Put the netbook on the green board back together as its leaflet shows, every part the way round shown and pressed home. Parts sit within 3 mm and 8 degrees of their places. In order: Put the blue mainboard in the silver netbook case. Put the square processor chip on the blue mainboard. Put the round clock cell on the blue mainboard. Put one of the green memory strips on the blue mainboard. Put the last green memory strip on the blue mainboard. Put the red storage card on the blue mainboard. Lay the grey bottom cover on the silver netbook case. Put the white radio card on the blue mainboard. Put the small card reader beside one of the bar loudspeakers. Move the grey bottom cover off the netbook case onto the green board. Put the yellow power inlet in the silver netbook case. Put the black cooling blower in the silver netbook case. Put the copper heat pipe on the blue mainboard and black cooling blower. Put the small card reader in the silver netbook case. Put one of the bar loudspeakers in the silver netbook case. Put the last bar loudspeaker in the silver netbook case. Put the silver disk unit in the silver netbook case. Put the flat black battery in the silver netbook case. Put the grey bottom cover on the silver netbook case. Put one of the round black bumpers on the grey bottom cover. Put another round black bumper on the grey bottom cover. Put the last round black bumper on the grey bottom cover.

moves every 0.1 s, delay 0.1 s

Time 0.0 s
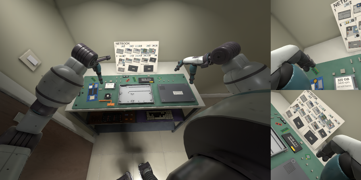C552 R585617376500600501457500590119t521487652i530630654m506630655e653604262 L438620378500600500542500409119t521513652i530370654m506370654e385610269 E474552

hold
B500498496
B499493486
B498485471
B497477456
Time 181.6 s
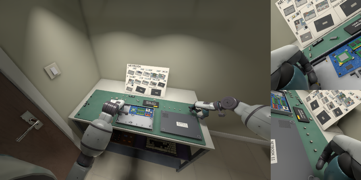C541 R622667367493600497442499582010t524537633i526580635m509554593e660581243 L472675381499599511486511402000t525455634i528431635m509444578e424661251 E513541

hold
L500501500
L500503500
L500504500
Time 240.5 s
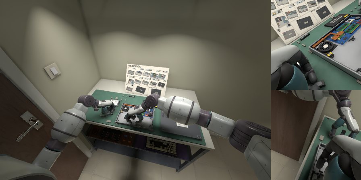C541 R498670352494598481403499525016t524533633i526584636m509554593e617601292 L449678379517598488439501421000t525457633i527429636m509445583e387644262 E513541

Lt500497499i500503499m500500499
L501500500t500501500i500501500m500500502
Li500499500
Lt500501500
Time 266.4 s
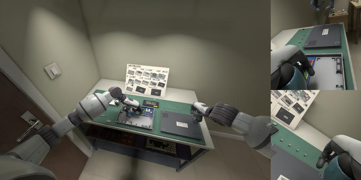C541 R601645348501600507522493597016t524533633i526584636m509554593e665577227 L496667369513595472406503465038t522482644i522402646m508446592e385624298 E513541

L456500538502472503500
L456500538502472503500
L457500538502471503500
L456500538502471503500
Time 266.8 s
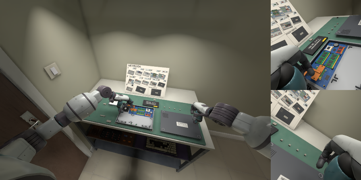C541 R600645347501600507522493597016t524533633i526584636m509554593e665577227 L479667384519596480427500432038t522482644i522402646m508446592e375619293 E513541

L457500537501471504500
L458501537501472504500
L462501534501474503500
L467501529500478503500
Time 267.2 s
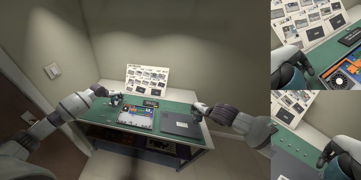C541 R600645347501600507522493597016t524533633i526584636m509554593e665577227 L462667400521597488458498409038t522482644i522402646m508446592e372618291 E513541

L474501523500482503500
L482500517501487503500
L489501510501492502500
L495500505
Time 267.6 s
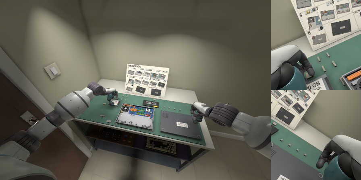C541 R600645347501600507522493597016t524533633i526584636m509554593e665577227 L454667407521597492477497403038t522482644i522402646m508446592e372619291 E513541

hold
hold
hold
L501504500
L501508501
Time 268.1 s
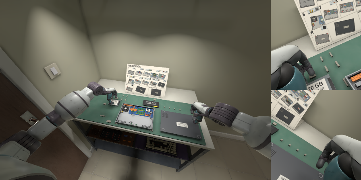C541 R600645347501600507522493597016t524533633i526584636m509554593e665577227 L454667408520598493477497403038t522482644i522402646m508446592e373619291 E513541

L501513501
L501513501
L501512500
L501510500
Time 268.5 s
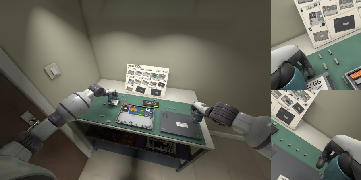C541 R600645347501600507522493597016t524533633i526584636m509554593e665577227 L454672408520598492477497403038t522482644i522402646m508446592e374621290 E513541

L500508500
L500505500
L500502500500501501500
L500502500
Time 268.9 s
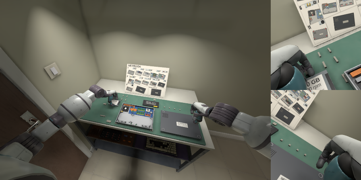C541 R600645348501600507522493597016t524533633i526584636m509554593e665577227 L454674408520598492477497403038t523483644i522401646m508446592e375621291 E513541

L499502500500500500500
hold
Lt499500500i500500499
Lt501496494
L500502500t501495491i499500500
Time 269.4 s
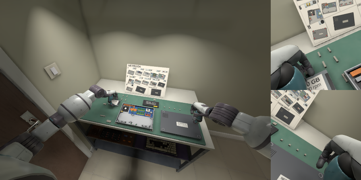C541 R600645347501600507522493597016t524533633i526584636m509554593e665577227 L454674408520598492477497403039t523482644i522401645m508446592e375621290 E513541

Lt501495492i500500501
Lt499497502i501507499
Lt499491503i503518496m500500497
Lt500483501i504526494m500500496
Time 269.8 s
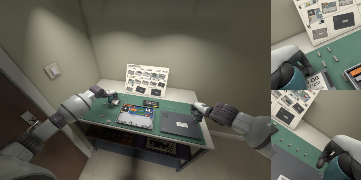C541 R600645347501600507522493597016t524533633i526584636m509554593e665577227 L454675408520598493477497403036t524480639i522400645m508446592e375621290 E513541

Lt501480497m500500496
Lt501479494i502519495m500500496
Lt501478494i502520495m500500496
Li503521494m500500496
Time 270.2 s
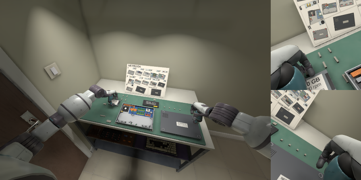C541 R600645347501600507522493597016t524533633i526584636m509554593e665577227 L454674409520598493477498403034t523480642i523404644m508446587e375621290 E513541

Lm500500496
hold
L500502499m500500496
L500500499
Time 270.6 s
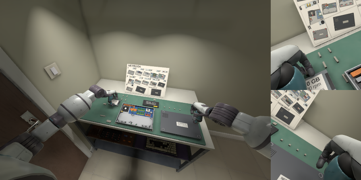C541 R600645347501600507522493597016t524533633i526584636m509554593e665577227 L454674408520598493477498403034t523479642i523404644m508446582e374621290 E513541

L500499499
L500498499m500499499
L500496500
L500495500
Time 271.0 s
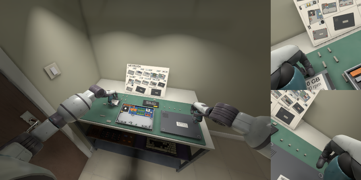C541 R600645347501600507522493597016t524533633i526584636m509554593e665577227 L454674408520598492477497403034t523479642i524404644m508445579e374621290 E513541

L500493500
L501492500
L502485498
L505480494
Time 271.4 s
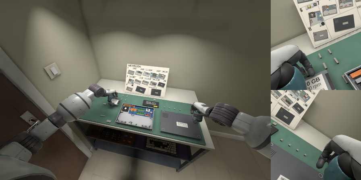C541 R600645347501600507522493597016t524533633i526584636m509554593e665577227 L454671408520598492477497403035t523479642i524404644m508445579e374620291 E513541

L511478484
L518481474500500501500
L523486465
L527489461
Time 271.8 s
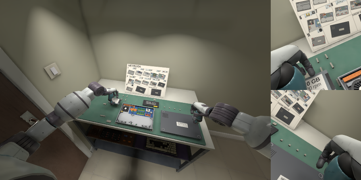C541 R600645347501600507522493597016t524533633i526584636m509554593e665577227 L459662400519598493477498403035t523479642i524404644m508445579e371619288 E513541

L529494459500501500500
L530498458500501501500
L529502458500500501500
L529504458
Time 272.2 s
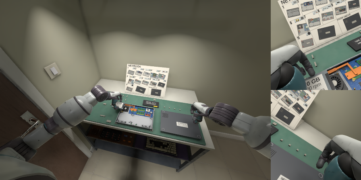C541 R600645347501600507522493597016t524533633i526584636m509554593e665577227 L471660384518598494477498403035t523479642i524404644m508445579e371623282 E513541

L527508461500500500500
L524512466
L517518476t502478493
L509521487
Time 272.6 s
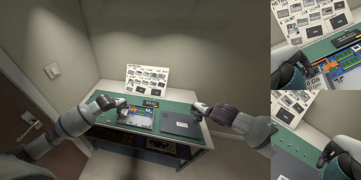C541 R600645347501600507522493597016t524533633i526584636m509554593e665577227 L481664369518598495477499403035t523479642i524404644m508445579e374629277 E513541

L504518495
L501513498
hold
L499503500
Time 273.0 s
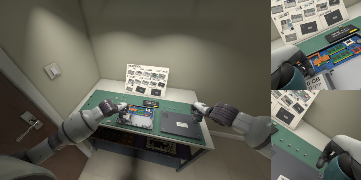C541 R600645347501600507522493597016t524533633i526584636m509554593e665577227 L483671366518598494477498403035t524479641i524404644m508445579e375631274 E513541

hold
L500500500
hold
L500501500501500500500
L499502500501500499500
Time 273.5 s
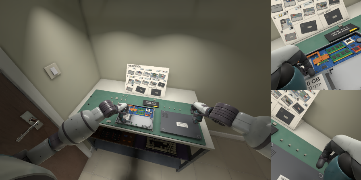C541 R600645347501600507522493597016t524533633i526584636m509554593e665577227 L482671366518598494477499403035t524479641i524404644m508445579e375631274 E513541

L499503499501501498500
L498504500500501497500
L498505500500500497500
L499505500
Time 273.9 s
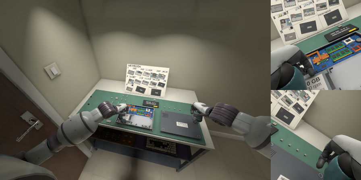C541 R600645347501600507522493597016t524533633i526584636m509554593e665577227 L482673366522598495476500403035t524479641i524404644m508445579e374631272 E513541

L500504500
L500503500
L500503500
hold
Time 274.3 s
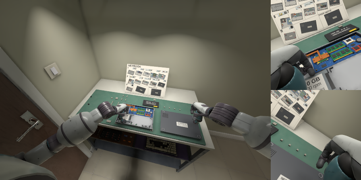C541 R600645347501600507522493597016t524533633i526584636m509554593e665577227 L482673367522597494476500403034t524479641i524403645m508445579e373631272 E513541

hold
L500502500t500489498i501512498
L500500500t500500501i500501500
Lt500501501i500499501
Lt500501502i500499502
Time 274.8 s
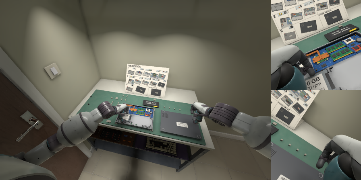C541 R600645347501600507522493597016t524533633i526584636m509554593e665577227 L482673366522597494476500403035t524479641i523403645m508445579e373631272 E513541

L500500499t499500502i499498503
L500499499i500500501
L500497500t499501501
L500493500t499502501
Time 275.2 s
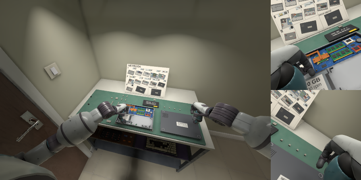C541 R600645347501600507522493597016t524533633i526584636m509554593e665577227 L482672366522597495476500403035t524478643i523402647m508445579e373631272 E513541

L500487500t500503502m500500501
L500484500t499503502i499499500m500501507e496493506
L500489500i499498500m500502509
Lm500501509
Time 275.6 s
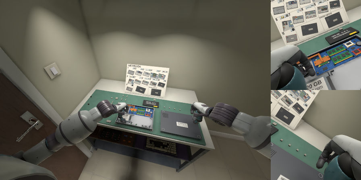C541 R601645348501600507522493597016t524533633i526584636m509554593e665577227 L482668367522597495477500403038t523482645i523402647m508446583e372629274 E513541

Lt499501500m500500507
Lt500501500m500499504
Lt500501500m500499502
L500499500e504506496
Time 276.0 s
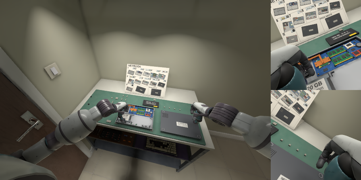C541 R600645348501600507522493597016t524533633i526584636m509554593e665577227 L482667366522597495476500403039t522483646i522401647m508446592e372629274 E513541

Lm500500501e513516489
Le520524483
Le524526481
Le527526481
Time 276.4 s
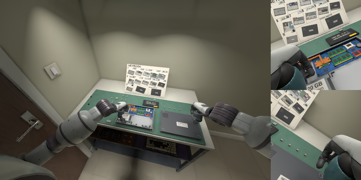C541 R601645348501600507522493597016t524533633i526584636m509554593e665577227 L482667366522597495476500403040t522484646i522401647m508446593e379637268 E513541

Le529526481
Le531525482
Le532524482
L501500500e534522483
